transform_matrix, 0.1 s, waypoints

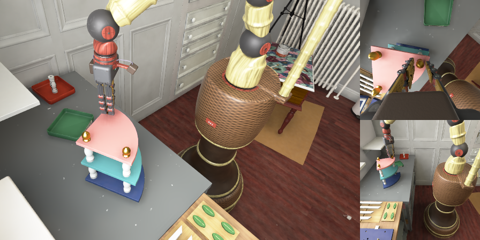R 639 -177 1041, 0 0 -100, -80 -60 0, 34. Base. Camera 997 371 1628, -59 -41 -70, -67 73 14
matrix: 0.595 -0.803 0.002 0.639 -0.803 -0.595 0.000 -0.177 0.001 -0.001 -1.000 1.041; gripper: 0.034
base: 0.000 0.000 0.000

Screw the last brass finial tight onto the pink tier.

matrix: 0.601 -0.799 0.002 0.633 -0.799 -0.601 0.001 -0.175 0.000 -0.003 -1.000 1.084
base: 0.001 0.000 0.000
